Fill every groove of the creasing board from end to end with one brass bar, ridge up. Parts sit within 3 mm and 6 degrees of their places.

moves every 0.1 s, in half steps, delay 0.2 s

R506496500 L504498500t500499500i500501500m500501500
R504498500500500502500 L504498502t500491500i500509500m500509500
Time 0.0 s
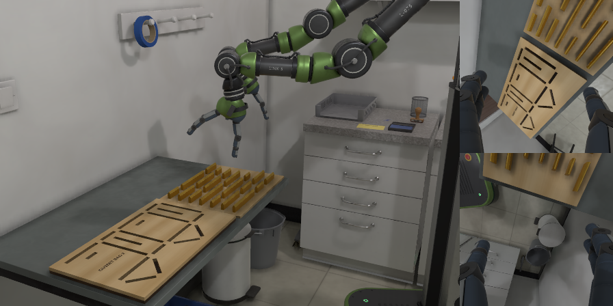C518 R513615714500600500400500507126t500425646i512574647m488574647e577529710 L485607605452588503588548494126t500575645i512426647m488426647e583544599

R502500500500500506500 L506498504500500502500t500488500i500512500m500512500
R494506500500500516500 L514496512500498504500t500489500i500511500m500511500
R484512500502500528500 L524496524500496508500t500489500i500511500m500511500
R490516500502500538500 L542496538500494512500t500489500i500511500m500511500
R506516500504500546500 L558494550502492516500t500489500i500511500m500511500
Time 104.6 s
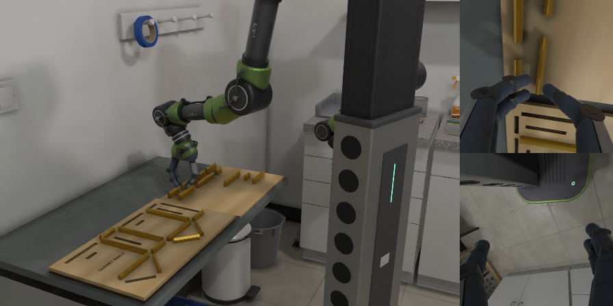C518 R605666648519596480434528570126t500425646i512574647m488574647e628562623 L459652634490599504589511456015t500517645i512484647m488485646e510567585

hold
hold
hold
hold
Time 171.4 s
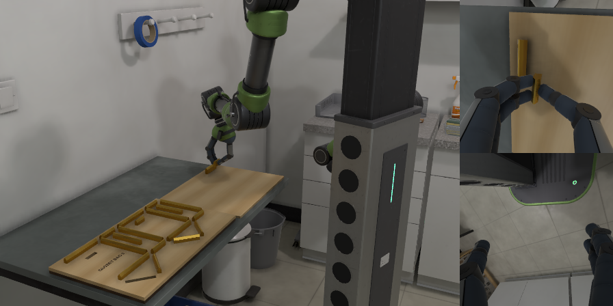C518 R605689648519596480434528570126t500425646i512574647m488574647e628585623 L483650682475596512586528458003t500510643i512489645m488489645e513587602

L427496347506500514500
L425498343506500514500
L424500342504500513500
L424500342504500510500
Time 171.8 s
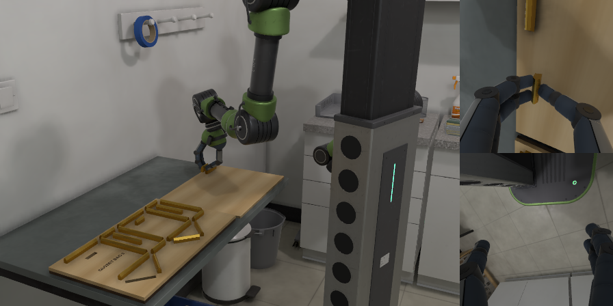C518 R605689648519596480434528570126t500425646i512574647m488574647e628585623 L471649659469594516584535459003t500510643i512489645m488489645e518591583

L424500342503500508500
L424500342501500507500t500478488i500522489m500521490
L424500342
L421498342
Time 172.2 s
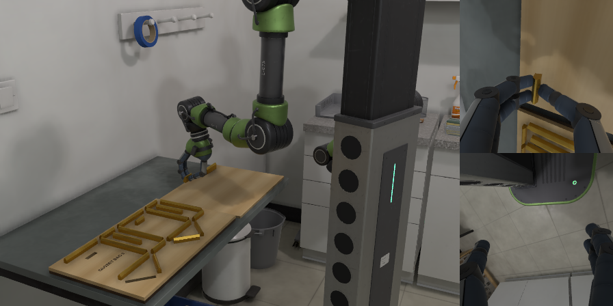C518 R605689648519596480434528570126t500425646i512574647m488574647e628585623 L459649634464592519582540459003t500510643i512489645m488489645e526592571

L421500342
L421500342
L422500340
L421500342
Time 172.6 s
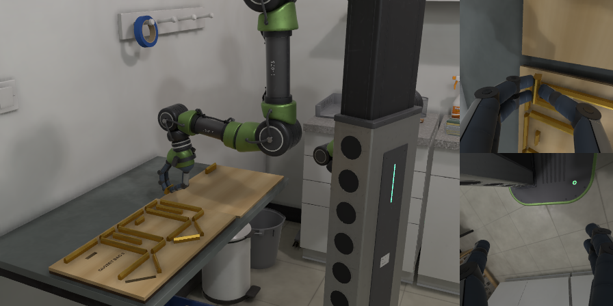C518 R605689648519596480434528570126t500425646i512574647m488574647e628585623 L446648609463591519582541460003t500510643i512490645m488489645e531591570

L421500342497498497500
L420500343496498496500
L420500340493500493500
L418498342493500490500
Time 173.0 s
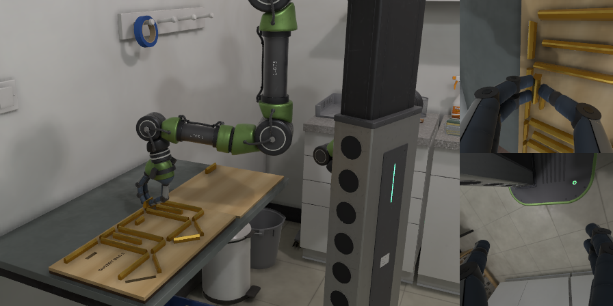C518 R605689648519596480434528570126t500425646i512574647m488574647e628585623 L434648584464592519582540460003t500510643i512490645m488489645e525592573

L418498342493500490500
L418498342492498489500
L420498343492498489500
L425502354493500487500
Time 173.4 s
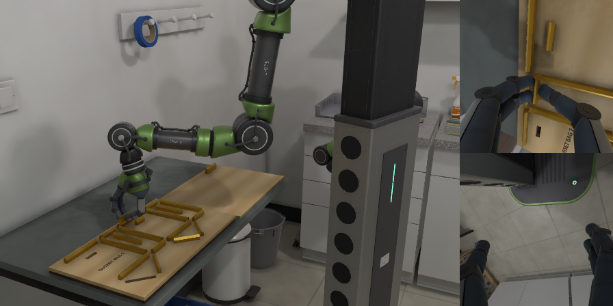C518 R605689648519596480434528570126t500425646i512574647m488574647e628585623 L421649559469594516584535458003t500510643i512490645m488489645e508590571

L435508373493500487500
L451512402493500487500
L469512438490500487500
L483506466493500490500
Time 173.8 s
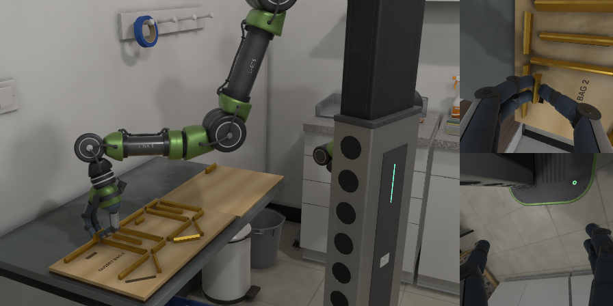C518 R605688647519596480434528570126t500425646i512574647m488574647e628585623 L410650537476596513586527458003t500510643i512490645m488489645e490585563

hold
L499498496497500497500
hold
hold
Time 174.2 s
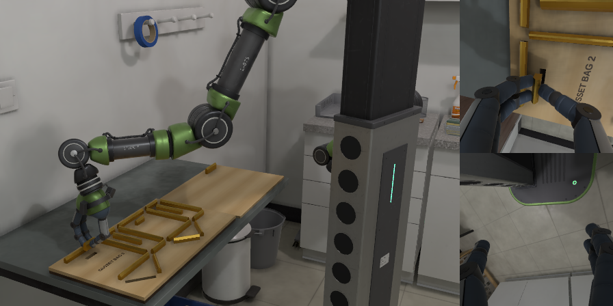C518 R605688648519596480434528570126t500425646i512574647m488574647e628585623 L408651533481598510588522457003t500510643i512490645m488489645e485582561

Lt500479489i500522488
hold
L501504501497498494500
L501510501496498490500
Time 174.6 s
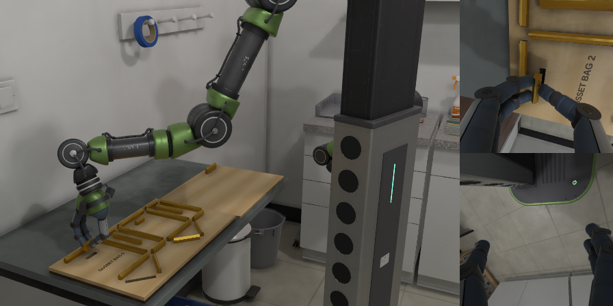C518 R605688647519596480434528570126t500425646i512574647m488574647e628585623 L408652533481598509588521457003t500510643i512490645m488490645e484582561

L501516501494498489500
L503520500494500489500
L504520501
L504518501
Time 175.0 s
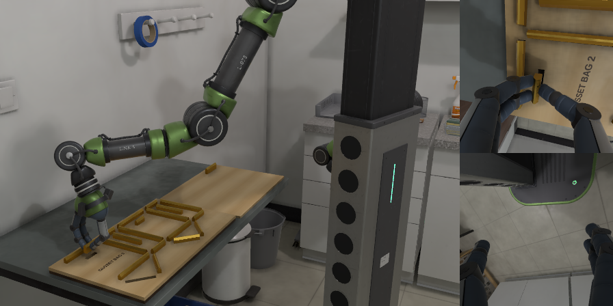C518 R605688647519596480434528570126t500425646i512574647m488574647e628585623 L408654533487599507589515457003t500510643i512490645m488490645e481580561

L501514501
L501510501
L503506500
L503502500
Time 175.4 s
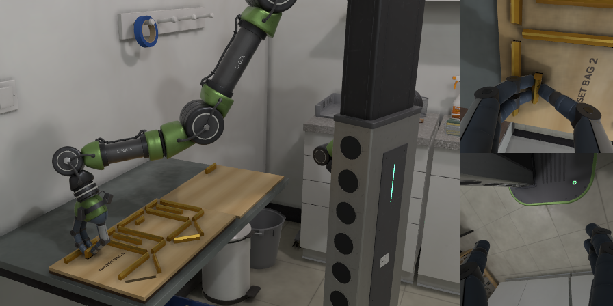C518 R605688647519596480434528570126t500425646i512574647m488574647e628585623 L408657533488599506589513457003t500510643i512490645m488490645e479580561

hold
hold
Lt500483493i500517492m500516493
L503496500t500494498i500506498m500506498
L503492500503500506500t500501500i500499500m500499500
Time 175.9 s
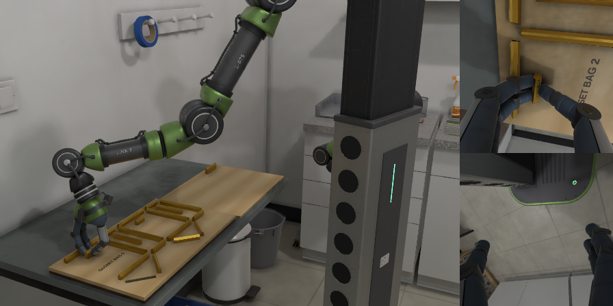C518 R605688647519596480434528570126t500425646i512574647m488574647e628585623 L408658533488599506589513457003t500510643i512490645m488490645e479580561

L503484500507500513500t500501499i500498500m500498500
L504472501507500516500
L507460507507500516500
L517462528506500514500
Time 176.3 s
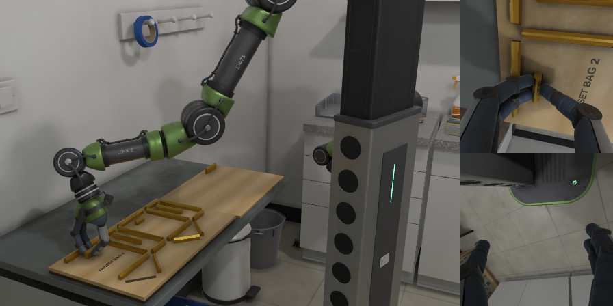C518 R605688647519596480434528570126t500425646i512574647m488574647e628585623 L408656533485599508589517457008t500513644i512488646m488487646e482581561

L528470557506500514500i500499500m500499500
L545484596506500514500t500501501i500498500m500498500
L561492629507500513500t500503502i500497501m500498501
L571496650507500513500t500504502m500498501
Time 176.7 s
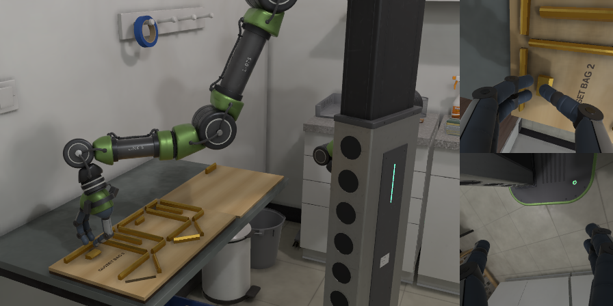C518 R605688647519596480434528570126t500425646i512574647m488574647e628585623 L410651538477597511587526458008t500512643i512487646m488487646e492586565

L575498660507500513500
L575498663507500513500t500502501m500499500
L575500663507500510500i500499500m500499500
L575500663506500508500
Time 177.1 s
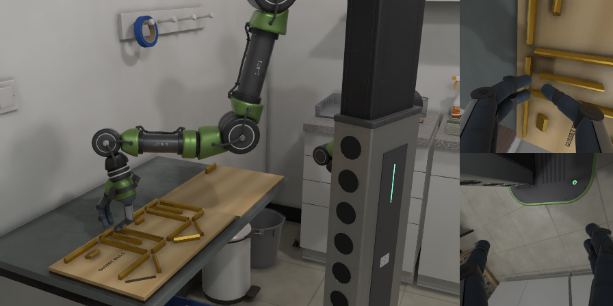C518 R605689648519596480434528570126t500425646i512574647m488574647e628585623 L420651562470594514585533459014t500516645i512485646m488485646e510591572

L575500663506502506500
L573500664504502504500
L573500664504502504500
L573500664
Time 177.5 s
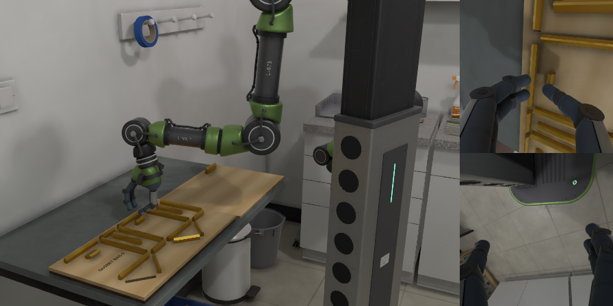C518 R605689648519596480434528570126t500425646i512574647m488574647e628585623 L432650588465592516583538459015t500517645i512484646m488484646e523592573

L573500664503500500500
L573500664
L573500664
L573500664501502496500
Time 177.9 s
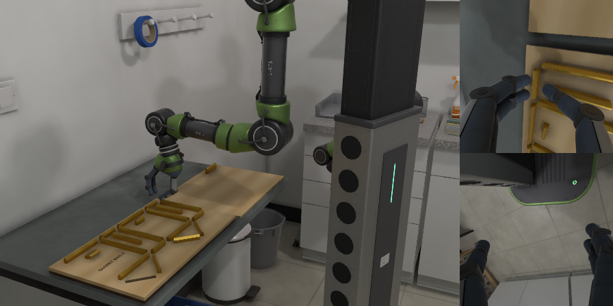C518 R605689648519596480434528570126t500425646i512574647m488574647e628585623 L443650615464592516582540459015t500517645i512484646m488484646e525592572

L573500667500502494500
L573500667499502490500
L572500668497500489500
L571498667496500487500
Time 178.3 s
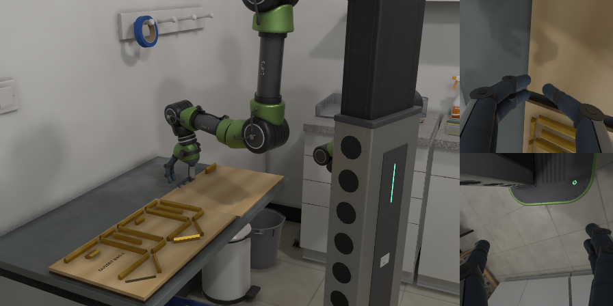C518 R605689648519596480434528570126t500425646i512574647m488574647e628585623 L455650641465592516583538459015t500517645i512484646m488484646e519591579

L571498667494500486500
L572498666494502486500
L571498661494502486500
L562500644494500486500
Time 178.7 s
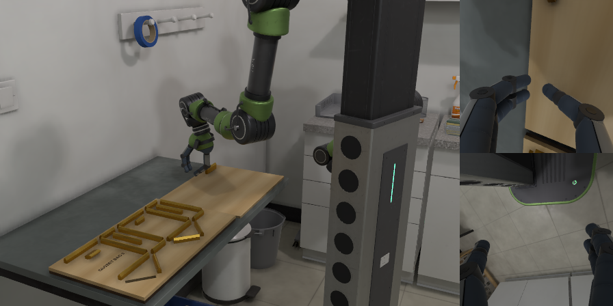C518 R605689648519596480434528570126t500425646i512574647m488574647e628585623 L466651667471595513585531458015t500517645i512484646m488484646e511588596

L551504619494500486500
L537504582496500487500
L523504548496500487500
L510502524499500490500
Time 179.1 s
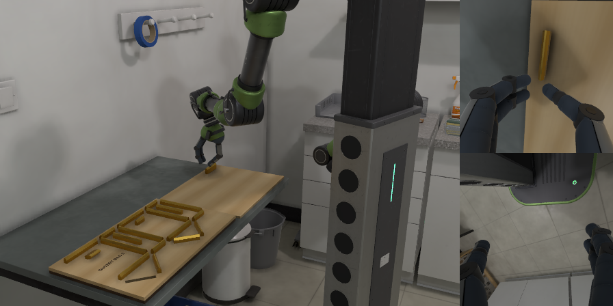C518 R605689648519596480434528570126t500425646i512574647m488574647e628585623 L476652690479597509587523457015t500517645i512484646m488484646e506580615

hold
hold
hold
hold
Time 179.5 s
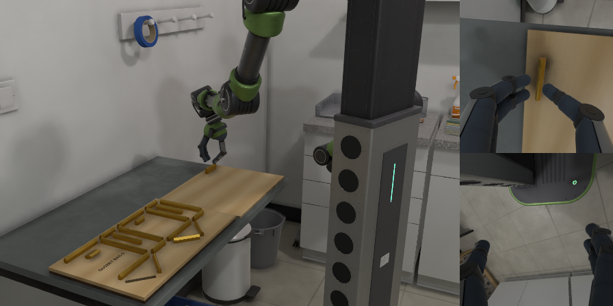C518 R605689648519596480434528570126t500425646i512574647m488574647e628585623 L478652695483598508588518456015t500517645i512484646m488484646e504577620

hold
L500498497
L500504497499500499500
L500514497497500494500
L499526499496500490500
L499532499494500489500
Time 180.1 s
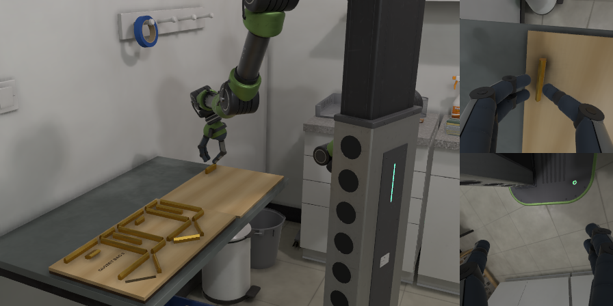C518 R605689648519596480434528570126t500425646i512574647m488574647e628585623 L478653695484598508588518456015t500517645i512484646m488484646e504577620

L499530499496500490500t500498500i500501500m500501500
L500524497t500492497i500505498m500506498
L500514497t500495500i500504500m500505500
L501508496t500499501i500504501
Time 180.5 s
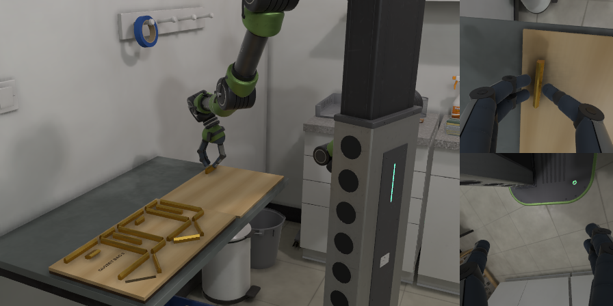C518 R605689648519596480434528570126t500425646i512574647m488574647e628585623 L478658695490599505589511456014t500516645i512485646m488485646e501573625

Lt500502501i500498501m500498501
Lt500490495i500506497m500507497
Lt500480489i500515493m500515493
Lt500474484i500521489m500521489
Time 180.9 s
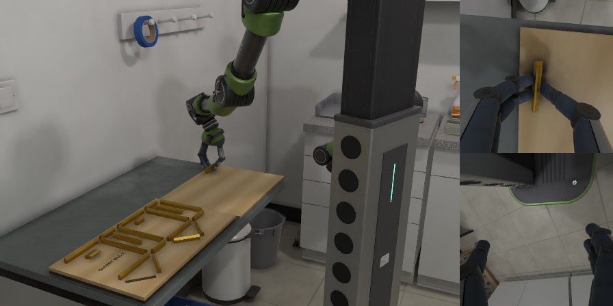C518 R605689648519596480434528570126t500425646i512574647m488574647e628585623 L478659694490599505589511456009t500513645i512487647m488487647e501573625

L501494499504500507500t500476486i500520490
L504486499508500520500i500521490m500521490
L504470496511500525500
L503446494513500524500
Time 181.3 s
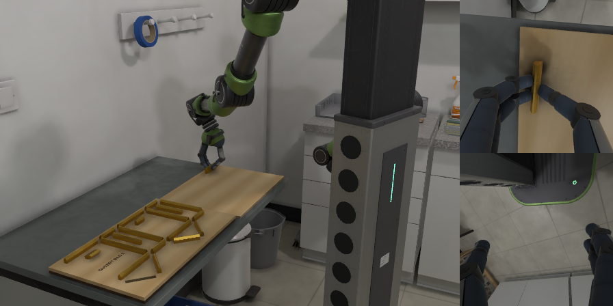C518 R605689648519596480434528570126t500425646i512574647m488574647e628585623 L478659695489599506589513456003t500509643i512488645m488489645e502575623

L499438479510502518500t500477487
L494448455508504514500
L487466419507510513500
L482484383507514513500
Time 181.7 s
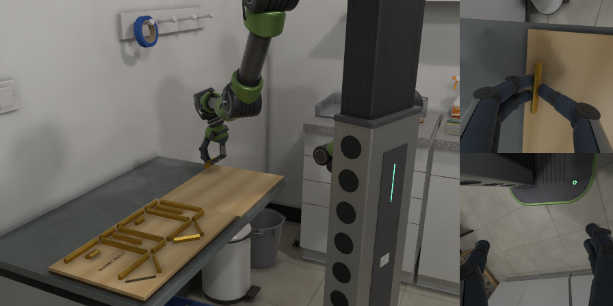C518 R606689648519596480434528570126t500425646i512574647m488574647e628585623 L478652693476596512586527457003t500509643i512489645m488489645e508581613

L476492354507516513500
L475496339507518513500
L473498332507518513500
L473498332506520511500
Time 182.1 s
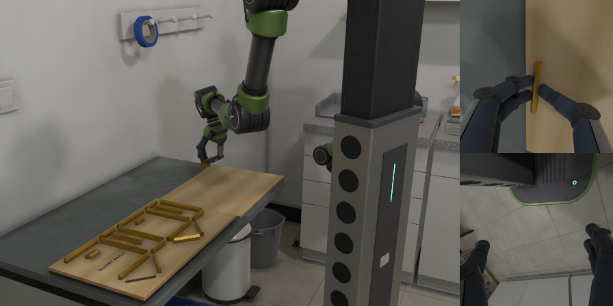C518 R605689648519596480434528570126t500425646i512574647m488574647e628585623 L475649675471594518581534452003t500509643i512489645m488489645e514589592

L472498333503520508500
L472498333503520506500
L472498333500518503500
L472500333499518501500
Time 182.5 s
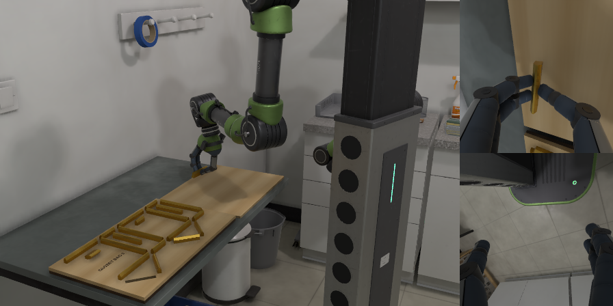C518 R605689648519596480434528570126t500425646i512574647m488574647e628585623 L470649648469592525573540444003t500509643i512489645m488489645e525592571

L472500333497518500500
L472500333496520499500
L472500336493520496500t500478488m500522489
L472500336490520493500
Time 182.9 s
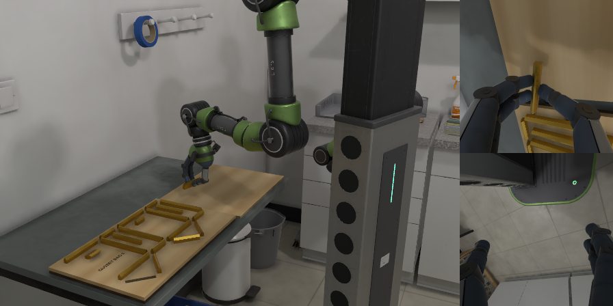C518 R605689648519596480434528570126t500425646i512574647m488574647e628585623 L465649622471591529566541437003t500509643i512489645m488489645e538590563

L470500335487518493500
L469500333487518493500
L469500333487518493500
L468500335486518492500
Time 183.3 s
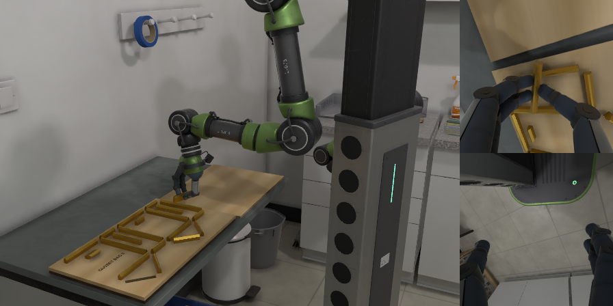C518 R605689648519596480434528570126t500425646i512574647m488574647e628585623 L461648595478593528560536429003t500510643i512489645m488489645e545589568

L468500335486520492500
L468500335484520493500
L469498333484520493500
L469498333484518493500
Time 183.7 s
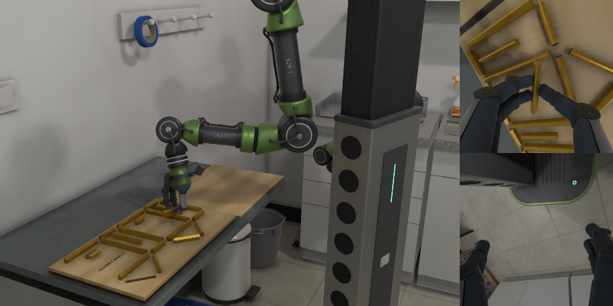C518 R605689648519596480434528570126t500425646i512574647m488574647e628585623 L456648569485596524553529420003t500510643i512489645m488489645e540590575

L468498332484518493500
L468498332484520493500
L468500332484520493500
L468500335484520496500
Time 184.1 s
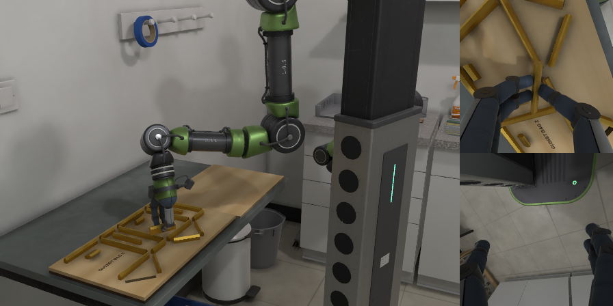C518 R605689648519596480434528570126t500425646i512574647m488574647e628585623 L451648542491598519546521413003t500510643i512489645m488489645e528591575

L470504346486518497500
L473510366489516497500
L479514397492512497500
L485512431
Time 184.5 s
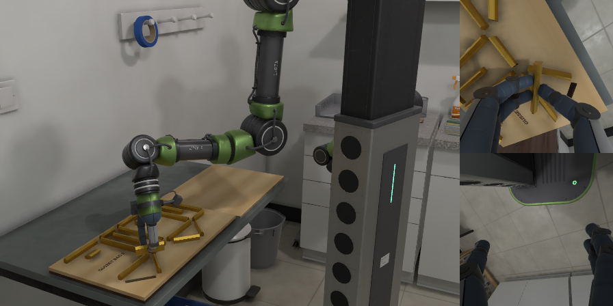C518 R605688647519596480434528570126t500425646i512574647m488574647e628585623 L447649517495599513536513408003t500510643i512489645m488489645e516591569

L490508462497504500500
hold
hold
hold
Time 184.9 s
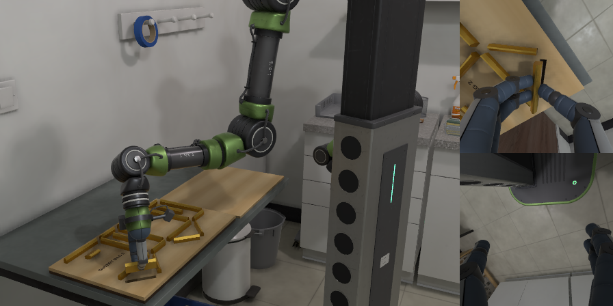C518 R605688647519596480434528570126t500425646i512574647m488574647e628585623 L445651505497599510533511406003t500510643i512489645m488489645e511590565

L500498500499500501500
hold
hold
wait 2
Lt500479489i500521489m500522488
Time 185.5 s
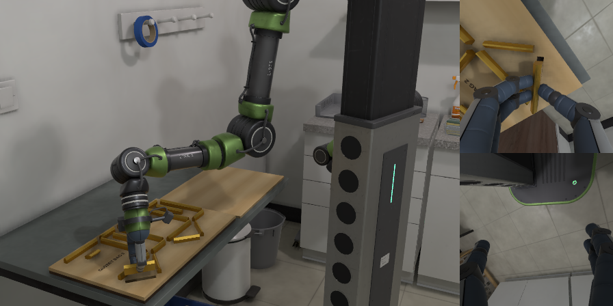C518 R605688647519596480434528570126t500425646i512574647m488574647e628585623 L444652505497599510532510406003t500510643i512489645m488489645e512590565

hold
hold
L501506501503502500500
L503512500504502501500
L503518500506502503500
